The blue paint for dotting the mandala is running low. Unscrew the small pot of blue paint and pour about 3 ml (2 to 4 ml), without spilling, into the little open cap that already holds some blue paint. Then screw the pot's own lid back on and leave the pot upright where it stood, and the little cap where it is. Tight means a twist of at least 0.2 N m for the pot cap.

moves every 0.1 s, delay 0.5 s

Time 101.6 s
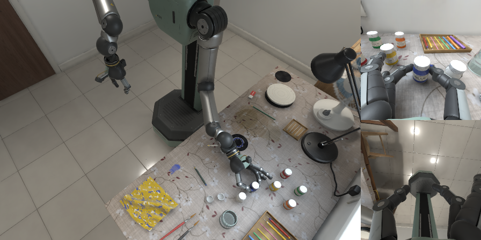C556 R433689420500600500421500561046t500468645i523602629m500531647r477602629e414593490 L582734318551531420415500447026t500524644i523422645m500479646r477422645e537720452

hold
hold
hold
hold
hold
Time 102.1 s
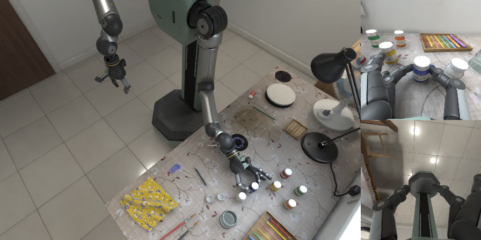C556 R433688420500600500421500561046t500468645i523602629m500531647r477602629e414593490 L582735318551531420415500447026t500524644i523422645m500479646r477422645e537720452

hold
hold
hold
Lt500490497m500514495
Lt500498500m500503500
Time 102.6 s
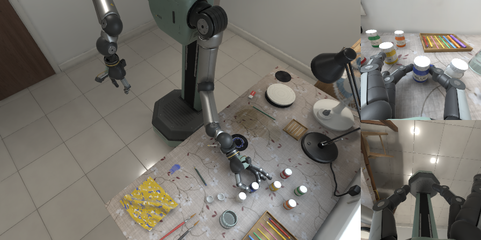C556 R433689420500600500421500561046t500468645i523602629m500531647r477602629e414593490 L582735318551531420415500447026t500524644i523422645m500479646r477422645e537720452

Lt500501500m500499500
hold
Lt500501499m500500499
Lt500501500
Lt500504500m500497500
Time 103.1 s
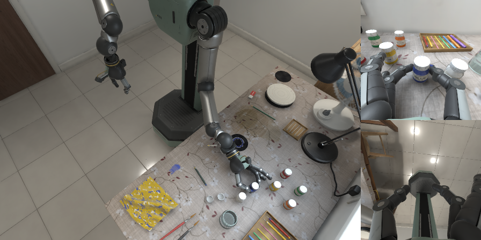C556 R433689420500600500421500561046t500468645i523602629m500531647r477602629e414593490 L582735318551532420415500447027t500524644i523422645m500479646r477422645e537720452

Lt500509500i500489494m500491500r500491495
Lt500509500i500483491m500490500r500482490
Lt500506500i500485491m500493500r500484491
Li500487491r500482488
Li500491493r500491492
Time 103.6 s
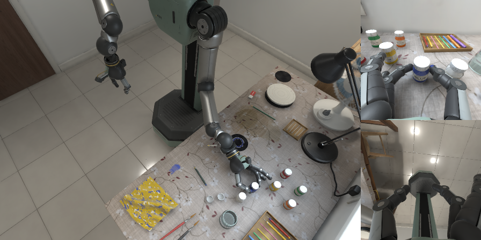C556 R433689420500600500421500561046t500468645i523602629m500531647r477602629e414593490 L582735318551532420415500447032t500526645i523422645m500477646r477422645e537720452

Li500492494r500493494
L499499501
Li500498498
Lr500499499
hold
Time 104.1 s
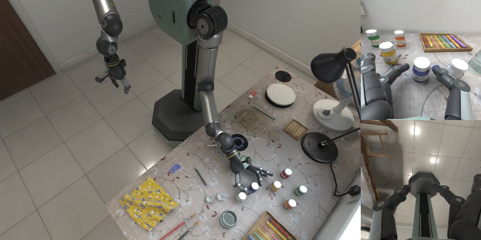C556 R433689420500600500421500561046t500468645i523602629m500531647r477602629e414593490 L582735318551532420415500447049t500534645i523404635m500468646r477403634e537720452

Li500498498
hold
hold
L498497505
L493492515
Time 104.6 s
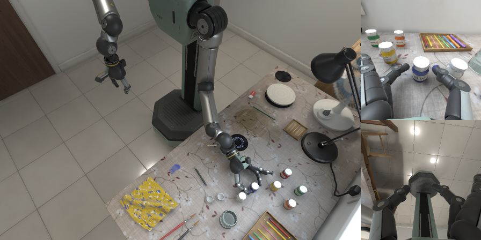C556 R433689420500600500421500561046t500468645i523602629m500531647r477602629e414593490 L582735318551532420415500447049t500534645i523399631m500468646r477398629e537720452

L487485523
L485477527
L484472528
L484469527
L485470526
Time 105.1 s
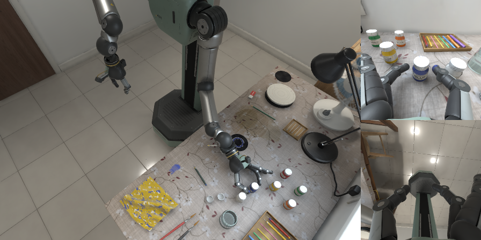C556 R433689420500600500421500561046t500468645i523602629m500531647r477602629e414593490 L581735319551532420415500447049t500534645i523399631m500468646r477398629e536720452

L486472523
L490477519e492499508
L493484513
L496490509
L497493505
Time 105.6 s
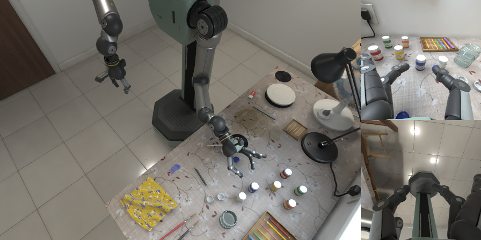C556 R433689420500600500421500561046t500468645i523602629m500531647r477602629e414593490 L572721333550532420415500447049t500534645i523399631m500468646r477397629e530721464

L498495503
hold
L500499502
hold
hold
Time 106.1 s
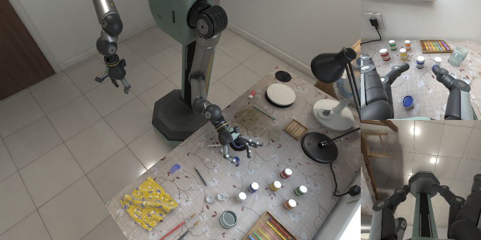C556 R433689420500600500421500561046t500468645i523602629m500531647r477602629e414593490 L568712341551531420415500447049t500534645i523399631m500468646r477397629e526720468

hold
hold
hold
hold
hold
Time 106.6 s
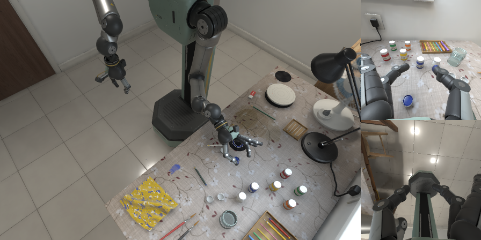C556 R433689420500600500421500561046t500468645i523602629m500531647r477602629e414593490 L567712341551531420415500447049t500534645i523399631m500468646r477397629e525720469

hold
hold
hold
hold
hold
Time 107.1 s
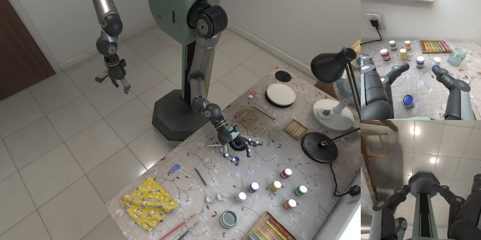C556 R433689420500600500421500561046t500468645i523602629m500531647r477602629e414593490 L567712341551531420415500447049t500534645i523399631m500468646r477397629e525720469

hold
hold
hold
hold
hold
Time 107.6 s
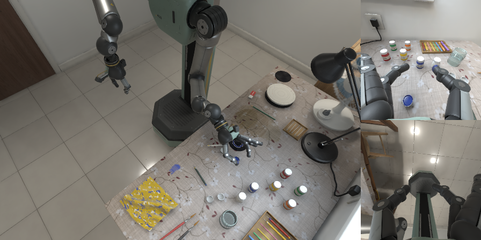C556 R433689420500600500421500561046t500468645i523602629m500531647r477602629e414593490 L567712341551531420415500447049t500534645i523399631m500468646r477397629e525720469

hold
